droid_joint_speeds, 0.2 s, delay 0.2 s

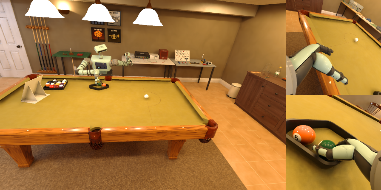R joints 85 35 -63 108 75 -111 147, 551 20 17, 3 34 -94, 94 -33 -9, 31, tips 67 21 89, 18 73 106, 3 55 105. L joints -39 43 112 141 135 -104 139, 244 473 272, 80 -38 -47, -22 -91 35, 81, tips 13 10 103, 18 -89 104, 3 -89 105. Torso joints 110. Base. Camera 2586 454 973, -87 11 -48, 9 99 7

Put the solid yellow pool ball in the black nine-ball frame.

[0.13, 0.17, 0.12, 0.13, 0.30, -0.13, 0.02, 0.62, 0.000, 0.000, 0.000, 0.000, 0.000, 0.000, 0.000, 0.007, 0.000, 0.00, 0.00, 0.00, 0.00, 0.00, 0.00, 0.00, 0.00, 0.000, 0.000, 0.000, 0.000, 0.000, 0.000, 0.000, 0.000, 0.000, 0.000, 0.000, 0.000, 0.00]
